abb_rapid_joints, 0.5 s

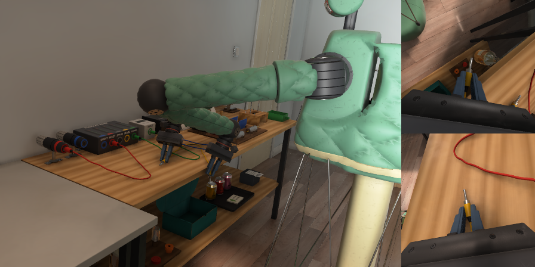R joints 75 23 -101 95 -84 44 -39, 705 153 17, -12 57 -81, 98 21 0, 13. L joints 79 28 -118 126 58 -97 61, 503 99 -10, 17 41 -90, 67 62 41, 13. Torso joints 704. Camera -132 1513 607, 43 -86 -28, -88 -46 9
T_ROB_R: MoveAbsJ [75.3,22.9,-101.4,94.6,-83.7,43.6,-38.6], vmax, fine, tool0;
T_ROB_R: g_MoveTo 13.0;
T_ROB_L: MoveAbsJ [79.3,28.3,-117.7,126.2,58.1,-96.7,60.7], vmax, fine, tool0;
T_ROB_L: g_MoveTo 13.5;
Set_torso [704.3];

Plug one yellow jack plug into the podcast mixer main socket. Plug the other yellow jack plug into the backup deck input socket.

T_ROB_R: MoveAbsJ [81.3,21.3,-102.2,97.1,-88.2,42.0,-21.2], vmax, fine, tool0;
T_ROB_R: g_MoveTo 0.1;
T_ROB_L: MoveAbsJ [87.0,37.0,-117.3,131.9,62.5,-95.0,46.7], vmax, fine, tool0;
T_ROB_L: g_MoveTo 0.1;
